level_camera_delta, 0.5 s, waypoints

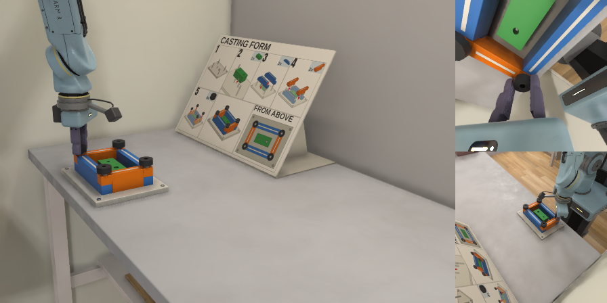R -313 321 960, 0 100 0, -8 0 -100, 26. Camera 390, 1 31 95, 100 -4 0

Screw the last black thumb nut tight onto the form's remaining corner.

R488501510500634500474
